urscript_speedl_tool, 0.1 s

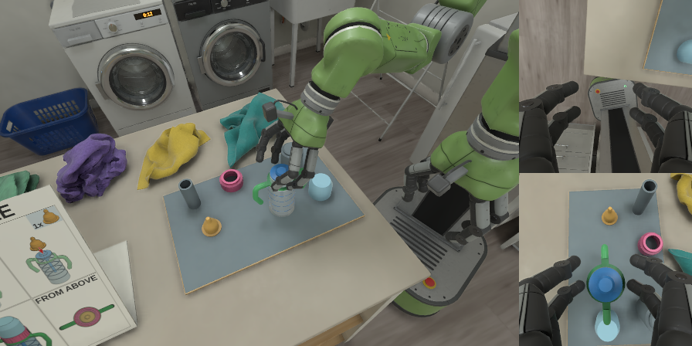R 2 417 348, -47 86 -18, -37 0 93, 61, tips 18 -38 147, 18 39 147, -18 37 146, -18 -37 147. L 258 398 236, -1 100 1, -48 -1 88, 67, tips 18 42 147, 18 -41 147, -18 -41 147, -18 42 147. Base. Camera 563, -6 77 64, 100 7 0

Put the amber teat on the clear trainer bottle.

speedl(in_tool([0.003, -0.002, -0.002, 0.00, 0.00, 0.00]), a=5) # right
rq_move(129) # right
set_thumb([0.000, -0.011, 0.000]) # right
set_index([0.000, 0.000, 0.000]) # right
set_middle([0.000, 0.000, 0.000]) # right
set_ring([0.000, 0.000, 0.000]) # right
speedl(in_tool([0.000, 0.000, 0.000, 0.00, 0.00, 0.00]), a=5) # left
rq_move(117) # left
set_thumb([0.000, 0.000, 0.000]) # left
set_index([0.000, 0.000, 0.000]) # left
set_middle([0.000, 0.000, 0.000]) # left
set_ring([0.000, 0.000, 0.000]) # left
set_base([0.000, 0.000, 0.00])
